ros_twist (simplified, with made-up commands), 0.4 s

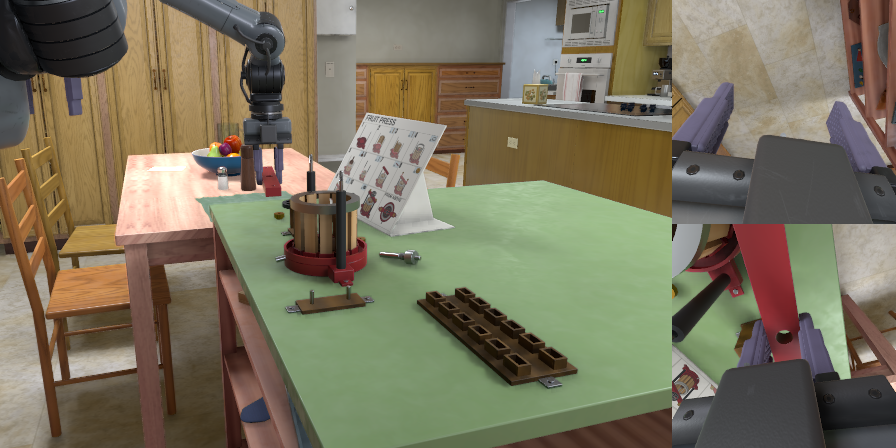R 531 -321 149, 0 0 -100, -37 93 -1, 30. L 387 63 298, 0 0 -100, 0 -100 0, 94. Base. Camera -613 -698 380, 94 19 -27, 20 -98 0

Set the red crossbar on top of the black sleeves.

right_twist: {linear: {x: -0.113, y: -0.135, z: 0.123}, angular: {x: 0.02, y: 0.01, z: 0.16}}
right_gripper: {position: 0.000}
left_twist: {linear: {x: 0.000, y: 0.000, z: 0.000}, angular: {x: 0.00, y: 0.00, z: 0.00}}
left_gripper: {position: 0.094}
cmd_vel: {linear: {x: 0.000, y: 0.000}, angular: {z: 0.000}}
